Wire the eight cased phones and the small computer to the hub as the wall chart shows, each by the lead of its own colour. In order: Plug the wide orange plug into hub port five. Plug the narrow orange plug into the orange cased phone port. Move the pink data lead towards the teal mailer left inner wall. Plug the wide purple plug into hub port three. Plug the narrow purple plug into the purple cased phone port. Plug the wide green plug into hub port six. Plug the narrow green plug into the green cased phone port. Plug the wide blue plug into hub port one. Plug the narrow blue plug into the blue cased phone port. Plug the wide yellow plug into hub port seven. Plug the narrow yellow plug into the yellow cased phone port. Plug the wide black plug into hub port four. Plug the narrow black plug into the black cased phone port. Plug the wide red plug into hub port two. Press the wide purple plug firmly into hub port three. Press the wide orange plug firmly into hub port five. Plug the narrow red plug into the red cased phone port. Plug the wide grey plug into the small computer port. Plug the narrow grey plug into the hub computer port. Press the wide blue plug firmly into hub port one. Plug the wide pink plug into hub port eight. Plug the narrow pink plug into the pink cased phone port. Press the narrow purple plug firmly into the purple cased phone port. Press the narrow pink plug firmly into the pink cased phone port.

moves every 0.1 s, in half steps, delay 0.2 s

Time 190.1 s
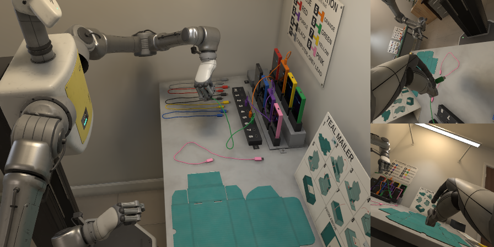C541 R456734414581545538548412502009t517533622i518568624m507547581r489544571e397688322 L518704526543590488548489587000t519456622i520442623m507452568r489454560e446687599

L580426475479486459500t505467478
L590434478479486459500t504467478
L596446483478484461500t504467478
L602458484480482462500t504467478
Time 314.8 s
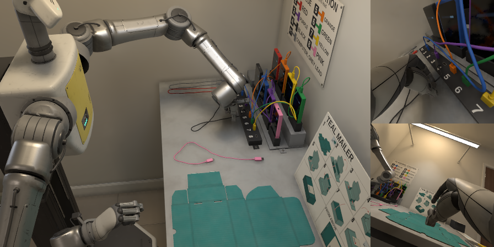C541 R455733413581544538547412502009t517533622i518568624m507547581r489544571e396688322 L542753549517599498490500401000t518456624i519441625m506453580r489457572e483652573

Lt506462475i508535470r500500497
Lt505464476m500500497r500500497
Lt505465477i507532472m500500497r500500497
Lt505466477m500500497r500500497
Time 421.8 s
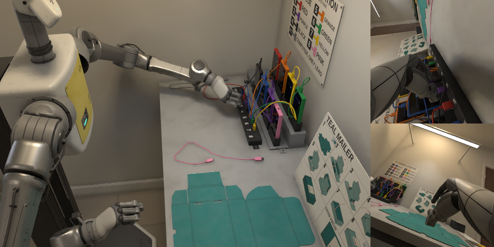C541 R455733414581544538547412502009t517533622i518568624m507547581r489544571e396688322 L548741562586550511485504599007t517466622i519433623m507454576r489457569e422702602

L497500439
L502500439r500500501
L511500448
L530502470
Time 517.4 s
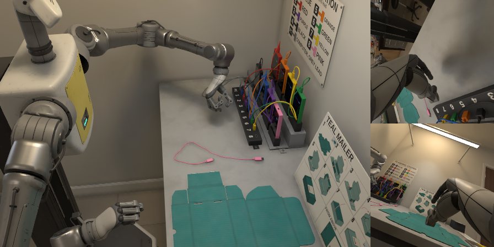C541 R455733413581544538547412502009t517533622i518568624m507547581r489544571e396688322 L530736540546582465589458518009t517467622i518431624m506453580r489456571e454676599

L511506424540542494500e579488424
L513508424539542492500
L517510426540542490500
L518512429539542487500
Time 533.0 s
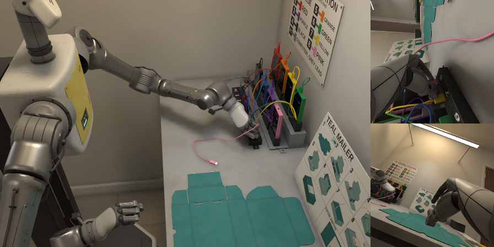C541 R455733413581544538547412502009t517533622i518568624m507547581r489544571e396688322 L562746517575565508486504599002t518461622i519435624m507451567r489453560e443717574

L497518501t505466480
L497520501t505466480
L497524501t505466480
L499524502t505466481
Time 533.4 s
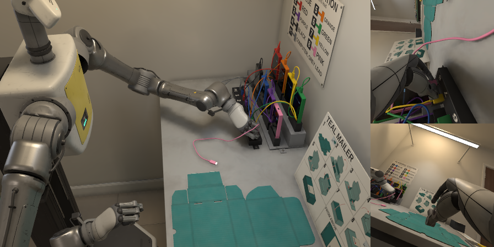C541 R455733413581544538547412502009t517533622i518568624m507547581r489544571e396688322 L562747517577564508485505599002t518461622i519435624m507451567r489453560e442719573

Lt504466481
Lt504466481
Lt504466481
Lt504466481
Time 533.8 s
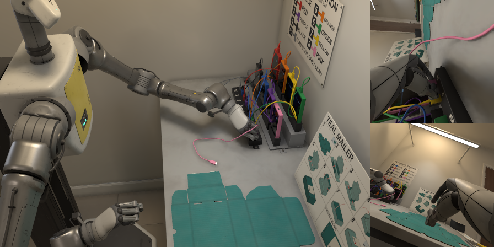C541 R455733413581544538547412502009t517533622i518568624m507547581r489544571e396688322 L562748517577564508485505599002t518461622i518435624m507451567r489453560e442719573

L497514501t504468482i508533477m500500501r500501501
L497506501t502479490i505523487m500501505r501502504
L496500503t500496498i501507497m500501506r501503509e499502497
Lt499504500i500498500m500502509r500501508e500502496
Lt499505501i500497500m500501505r500501506
Lt499505501m500500503r500501505
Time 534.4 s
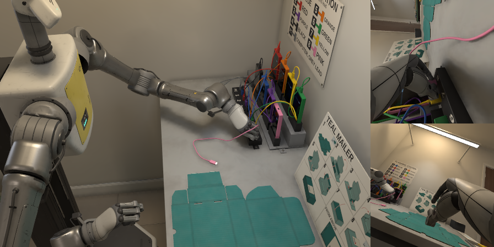C541 R455733413581544538547412502009t517533622i518568624m507547581r489544571e396688322 L561748517576564508485505599002t518462622i518435624m507452572r489456566e442719573

L499498502500500500500t499504501m500500502
Lm500500502r500501502
L496494500m500500502
L487486500t500503501m500500502r500500499
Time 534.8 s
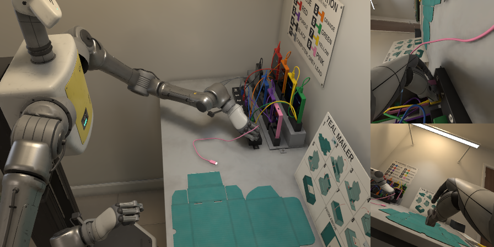C541 R455733413581544538547412502009t517533622i518568624m507547581r489544571e396688322 L561749517576565508485505599007t517465622i518432624m507453577r489457572e441719572

L475476502t500501500i500501500m500499502
L463466503t500499500
L455458506
L453454511t500498500
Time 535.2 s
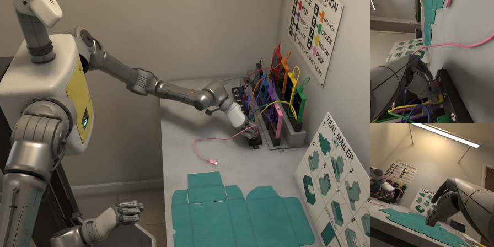C541 R455733413581544538547412502009t517533622i518568624m507547581r489544571e396688322 L558745517576565508485505599009t517468623i519432624m507453579r489457571e440719574

L458458514503500493500
L469468510509500476500
L478476505515500458500
L480482500518500447500e430552461
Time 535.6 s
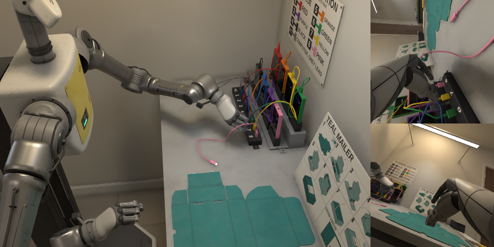C541 R455733413581544538547412502009t517533622i518568624m507547581r489544571e396688322 L549737519578561510485504599007t517466623i519433624m507453580r489457571e433720579

L478482499523500442500
L473482496525502441500
L469482495527506442500
L468482494529512443500
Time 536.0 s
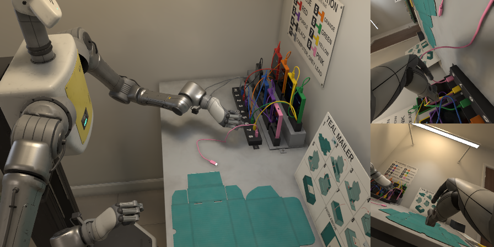C541 R455733413581544538547412502009t517533622i518568624m507547581r489544571e396688322 L546731520595527515485495599007t517466623i519433624m507453580r489457571e420729573

L467482496531516444500
L468482494532520446500
L468482492533526449500
L469478490532530451500
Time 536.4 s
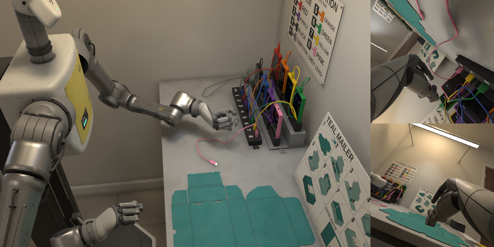C541 R455733413581544538547412502009t517533622i518568624m507547581r489544571e396688322 L539725518599485508489479597007t517466623i519433624m507453580r489457571e408732571

L471478491530534454500
L474480490533536458500
L474484490534540461500
L472490489534542465500e557424571
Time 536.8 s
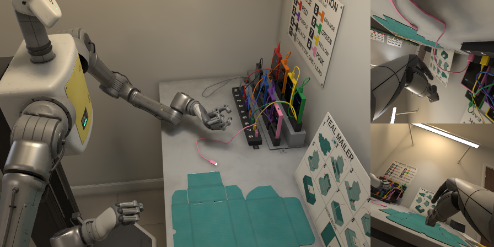C541 R455733413581544538547412502009t517533622i518568624m507547581r489544571e396688322 L532719514584452476501456590007t517466623i519433624m507453580r489457571e410723585

L469498490536544470500e564418567
L468504492538546476500
L468510492539548478500
L470514493540548481500
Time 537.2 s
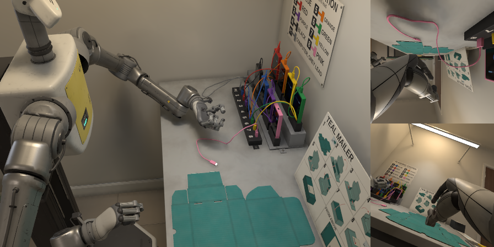C541 R455733413581544538547412502009t517533622i518568624m507547581r489544571e396688322 L526718510563446444513436576007t517466623i519433624m507453580r489457571e419712595

L473516492543548485500
L477512493543548487500
L479510493545546488500
L483510490547546489500
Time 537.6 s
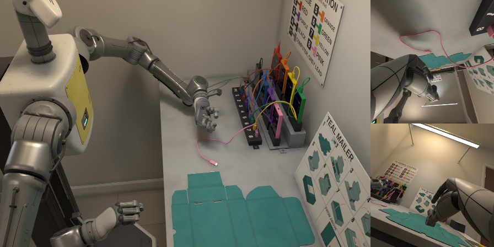C541 R455733413581544538547412502009t517533622i518568624m507547581r489544571e396688322 L518722507533460414525416548007t517466623i519433624m507453580r489457571e432696603

L486510487549544490500
L492508485551542491500
L492508483553540490500
L495510482553536490500
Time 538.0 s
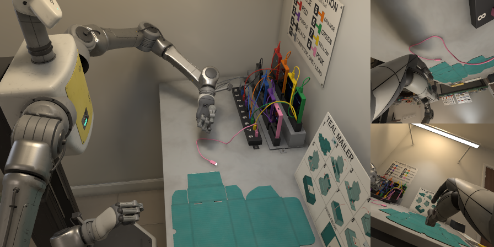C541 R455733413581544538547412502009t517533622i518568624m507547581r489544571e396688322 L513726504501490401527404510007t517466623i519433624m507453580r489457571e448680602

L496512480554534488500
L497512479557534487500e581422441
L498514477558532485500e582424428
L498516475557528482500e577428421
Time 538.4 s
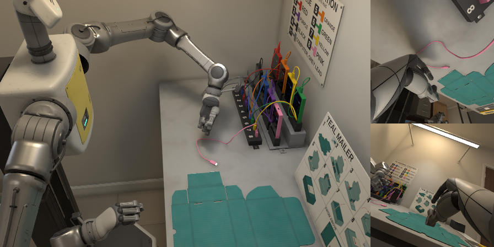C541 R455733413581544538547412502009t517533622i518568624m507547581r489544571e396688322 L511731500474533409515408463007t517466623i519433624m507453580r489457571e467661592

L497518474556526480500
L496520476558524476500
L494522475557524473500
L494524475554522470500
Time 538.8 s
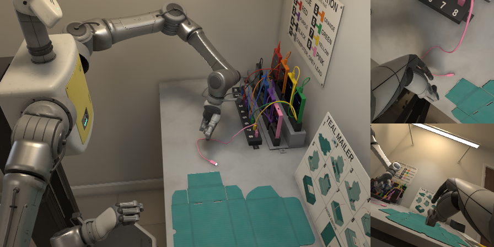C541 R455733413581544538547412502009t517533622i518568624m507547581r489544571e395688322 L510737496466569436493430429007t517466623i519433624m507453580r489457571e482647576

L494526475553520467500
L490530478550520464500
L490530480546520462500
L490528484538518460500
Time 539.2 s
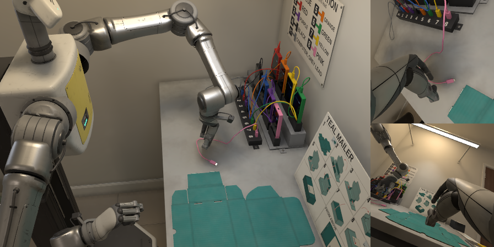C541 R455733413581544538547412502009t517533622i518568624m507547581r489544571e395688322 L509744493478593471469465412007t517466623i519433624m507453580r489457571e492639552

L491522487530516463500
L492516489522512471500
L494510493514508480500
L496506498507504490500
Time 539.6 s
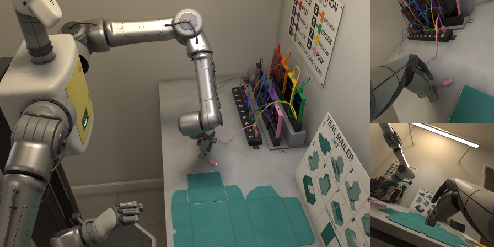C541 R455733413581544538547412502009t517533622i518568624m507547581r489544571e395688322 L509750491500600494453495412007t517466623i519433624m507453580r489457571e495639532

hold
hold
hold
L508512493500514500500
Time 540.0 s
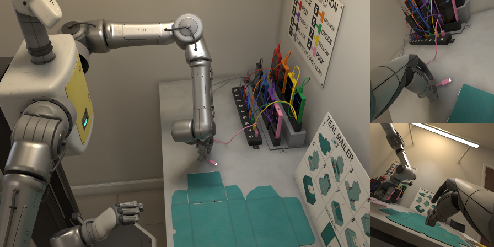C541 R455733413581544538547412502009t517533622i518568624m507547581r489544571e395688322 L509750491504600497452500412007t517466623i519433624m507453580r489457571e495640528

L519526487500526500500
L516530490500520500500
L506526496
L500526500
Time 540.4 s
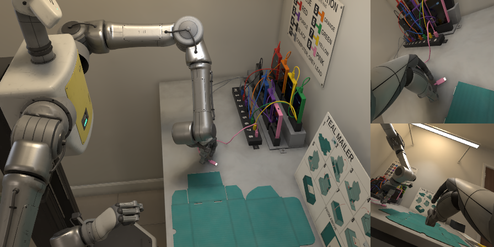C541 R455733413581544538547412502009t517533622i518568624m507547581r489544571e395688322 L512755489504600497442500419007t517466623i519433624m507453580r489457571e495642526

L497524501
L496518503
L496518503
Lt500494499i500505499m500500498r500500499
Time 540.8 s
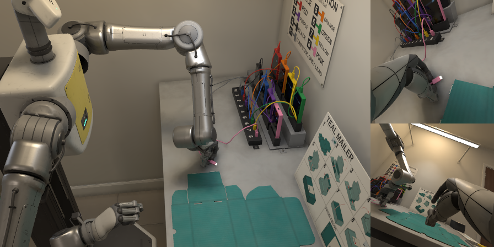C541 R455733413581544538547412502009t517533622i518568624m507547581r489544571e396688322 L512758489505600497441500419007t517465621i519433622m507453580r489457571e495644526

Lt501487497i502512496m500500496r500500497
Lt502479493i503518492
Lt503472487i505524485m500500497r500500497
Lt503472488i505523485m500500497r500500497
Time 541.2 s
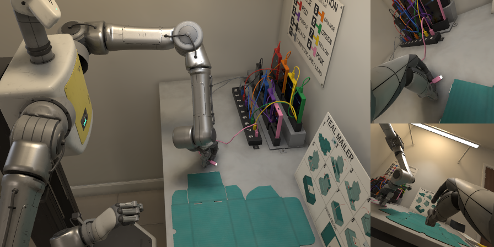C541 R455733413581544538547412502009t517533622i518568624m507547581r489544571e396688322 L512759488504600497441500419000t519458618i520442619m507453576r489457569e495645526

Lt502476490i504521488m500500497r500500497
Lt502480493i504518491m500500497r500500497
L500510504t501482494i503516492m500500497r500499497
L500508504t501485495i503514493
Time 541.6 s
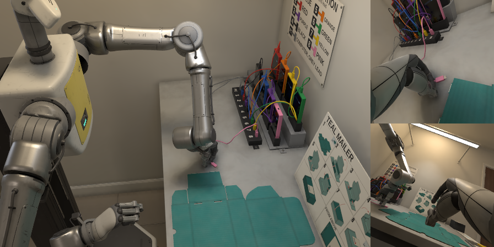C541 R455733413581544538547412502009t517533622i518568624m507547581r489544571e396688322 L512758488504600496441500419000t519455618i520442619m507453573r489457566e495645526

L500496504t501488497i502510496r500498499
L498478504t500491498i501507497m500500501
L498446504t500493499i501505498m500500502r500500501
L496422503t500496499i500503499r500500502
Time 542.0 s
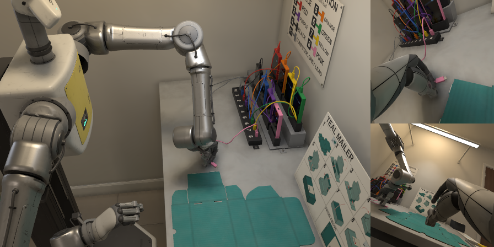C541 R455734413581544538547412502009t517533622i518568624m507547581r489544571e396688322 L512758488504600497441500419000t519456620i520442621m507453571r489455563e495645526

L496442500t500498500i500501500m500500502r500501503
L497478501i500502500m500500503e499482497
L499496502t500496499i500503499
Lt500495499i500504499m500500501
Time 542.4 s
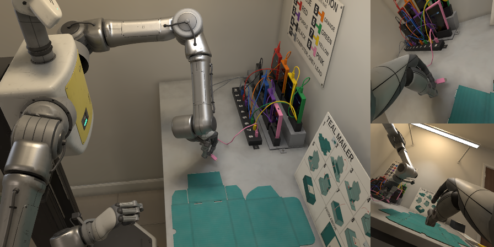C541 R455733413581544538547412502009t517533622i518568624m507547581r489544571e396688322 L512746489504600497441500419000t519456621i520442622m507453573r489455566e495635528

Lt500494498i501505498
L496510503t500493497i501506497m500500499r500500499
L496530503t501492497i502508497m500499498
L497544501t501491496i502509496r500499498
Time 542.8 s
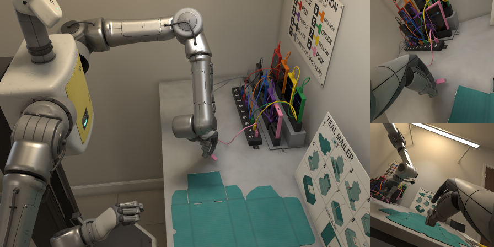C541 R455733413581544538547412502009t517533622i518568624m507547581r489544571e396688322 L512746489504600497441500419000t519456622i519442623m507453574r489456566e495634528

L500542500t501491496
L499532502t501489495i501510494m500500499
L497520501t501488495i501511494m500500498r500500499
L496512503t501488495i502512494
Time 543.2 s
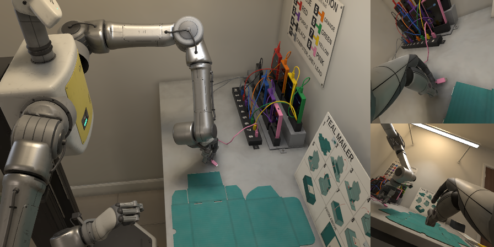C541 R455733413581544538547412502009t517533622i518568624m507547581r489544571e395688322 L513755489504600497441500419000t519456622i520442623m507452573r489455564e495641526

L497506501t501487494r500500498
L497504501t501486494i502513493m500500499r500499498
Lt501485493i500513492m500500499
Lt501485493i499514492
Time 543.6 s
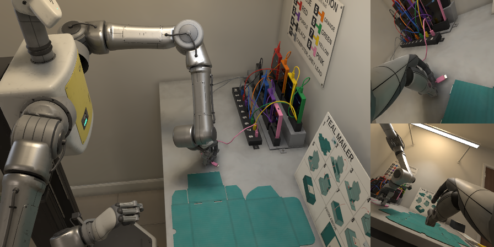C541 R455733413581544538547412502009t517533622i518568624m507547581r489544571e395688322 L512757489504600497441500419000t519455622i523443623m507452571r489455563e495643525

Lt501484492i499514491
Lt502483492i501515491r500500501
Lt502483492m500500501
Lt501491495i501509494m500500503r500501503
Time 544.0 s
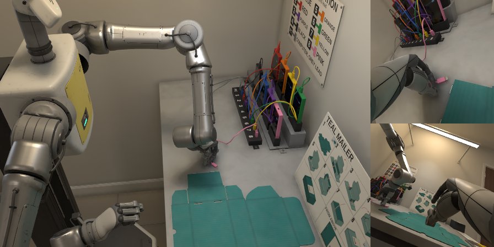C541 R455733413581544538547412502009t517533622i518568624m507547581r489544571e395688322 L512757488504600497441500419000t519455622i521444623m507452570r489454562e495644525

Lt499502499i499496499m500500507r500502506
Lt498510500i498489501r500503508
Lt498512501i497488501m499500506r500501506
Lm500500502
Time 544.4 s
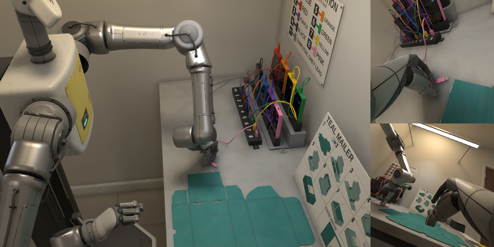C541 R455733413581544538547412502009t517533622i518568624m507547581r489544571e395688322 L512757488504600497441500419000t519456621i521443622m507452575r489456567e495644525

Lt499504500i498494501m500500502
Lt500501500m500500502
Li499497501
hold
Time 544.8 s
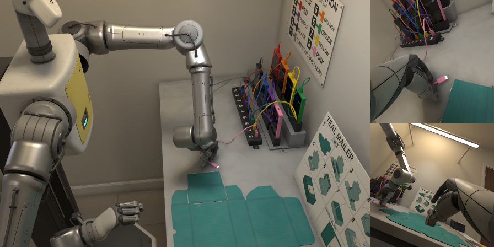C541 R455733413581544538547412502009t517533622i518568624m507547581r489544571e395688322 L512757488504600497441500419008t517467622i518433623m507452579r489456571e495644525

Lt500499500
L499496502i499498502
L499490502
L498486504i499499501
L496486503i500502499
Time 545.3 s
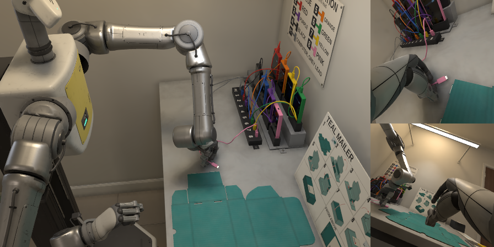C541 R455733413581544538547412502009t517533622i518568624m507547581r489544571e395688322 L512757488504600497441500419008t517466622i518431624m507452580r489456571e495643525

L497490501
hold
hold
L498498499i500501500
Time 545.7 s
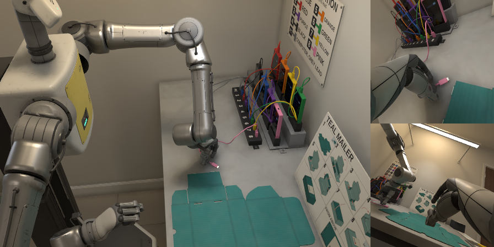C541 R455733413581544538547412502009t517533622i518568624m507547581r489544571e395688322 L512755489504600497441500419008t517466622i518431624m507452580r489456571e495642526

L500496491500504500500
L502496486500508500500
L501506487
L501518494
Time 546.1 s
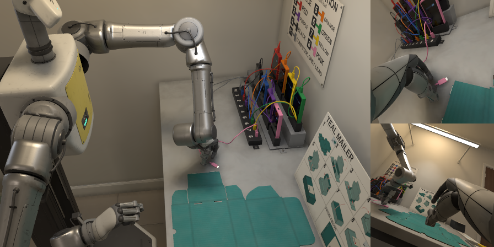C541 R455733413581544538547412502009t517533622i518568624m507547581r489544571e395688322 L513754487504600497439500421008t517466622i518432624m507452580r489456571e495641525

L500526500
L499526502
L497518501
L497518501i500500501
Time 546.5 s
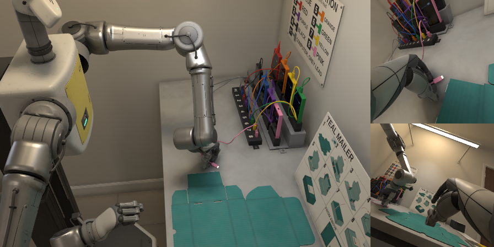C541 R455733413581544538547412502009t517533622i518568624m507547581r489544571e396688322 L513758486504600497439500421007t517466621i518433622m507452580r489456571e495644524

Lt500492498i501507498m500501498r500500498
Lt501484495i502514494m500500496r500500497
Lt502476491i504521489r500500497
Lt503472488i505524485m500500497r500500497
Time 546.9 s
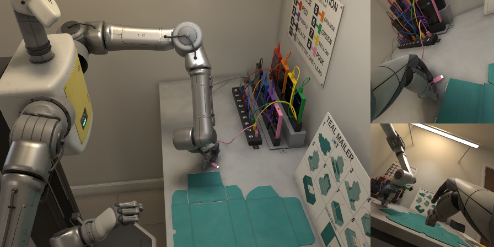C541 R455733413581544538547412502009t517533622i518568624m507547581r489544571e396688322 L513758486504600497439500421000t518460619i520440619m507453578r489456569e495645523

Lt502474489m500500497r500500497
Lt502475490i504522487m500500497r500500497
Lt502477491i504520489m500500497r500500497
Lt501480493i503517491m500500497r500499497
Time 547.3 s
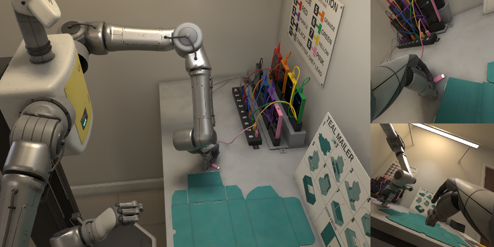C541 R455733413581544538547412502009t517533622i518568624m507547581r489544571e396688322 L513759485504600496438500421000t519456618i520442619m507453574r489456566e495645523

L498508504t501482494i503515492m500500497
L498496504t501485495i502512494m500499498r500499499
L498478504t501489497i502509496
L498446504t500492497i501507497m500500501r500500501
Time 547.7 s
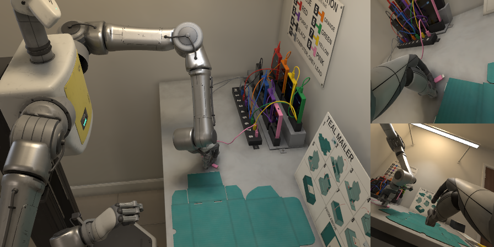C541 R455733413581544538547412502009t517533622i518568624m507547581r489544571e396688322 L513758486504600496439499421000t519456620i520442620m507452570r489455563e495645524

L496422503t501491497i500509496m500501502r500500502
L495442502t500490496i500510495m500501503
L497476501t501488495i501511495
L499498502500500500500t501487494i502512494
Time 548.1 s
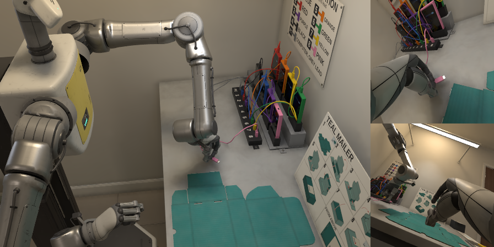C541 R455733413581544538547412502009t517533622i518568624m507547581r489544571e396688322 L513746486504600497438500421000t519456621i520442621m507453572r489455564e495635526

Lt501486494i502513494
Lt502485494i503513493
Lt501484493i501515492
Lt502482492i499515491m500500499
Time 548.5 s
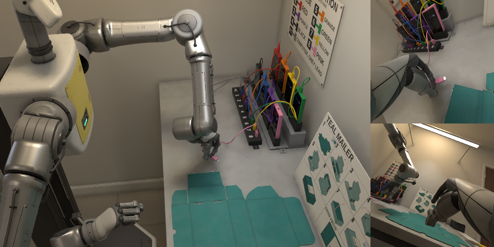C541 R455733413581544538547412502009t517533622i518568624m507547581r489544571e395688322 L513746486504600497438500421000t519456621i524443622m507453573r489455565e495635526

L499496502497498501500t502481491i503516490
L500488504492490503500t502480490i503518489m500499498r500500498
L500480504483480508500t502483492i503515492m500500497r500499497
L501468507474470512500t502483492i503515492m500500497
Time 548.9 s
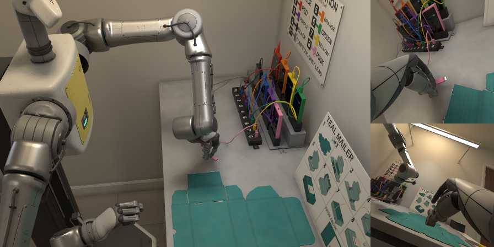C541 R455733413581544538547412502009t517533622i518568624m507547581r489544571e395688322 L513745486503600495441497419000t518456622i520443623m507453572r489455564e495634528

L504460511466464515500t502481491i503516490m500499497r500499498
L506454511462460515500t502480490
L506452511459458516500t503476488i505520487
L507452514457458515500t503474486i504522485
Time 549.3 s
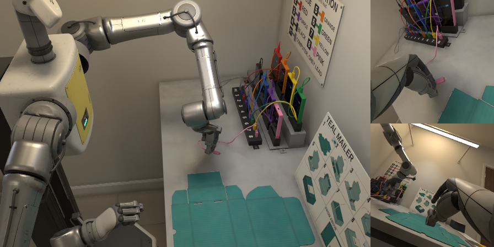C541 R455733413581544539547412502009t517533622i518568624m507547581r489544571e396688322 L514739486498597476460477411000t518457623i520444623m507452569r489454561e494632539

L510454516457458515500t503474486i504523484
L511458518457458515500t504473485i506524483
L513458519456460515500t504472484i506525482m500500501
L515460520454460514500t504471483i506525481r500500501
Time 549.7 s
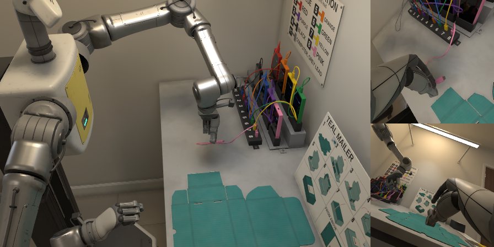C541 R455733413581544539547412502009t517533622i518568624m507547581r489544571e396688322 L516729488500586448492448415000t519456623i520444624m507451568r489454561e489632560

L515460520454460514500t504470482i506526480e456526581
L518462522455460512500t504471483m500500501
L521464521454460509500t504470482i506526480
L525466523454460509500t504470481i506527479
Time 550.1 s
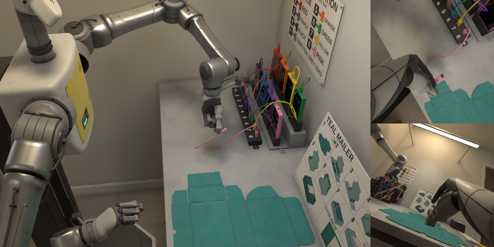C541 R455733413581544539547412502009t517533622i518568624m507547581r489544571e396687322 L521718491513563423523423441000t519455623i520444623m507452569r489454562e478638582

L527466523452462508500t504469480
L530468525453462507500t505468480i507528478
L532470526453460507500t505468479i507529477
L535470525454460505500t505467479r500500499
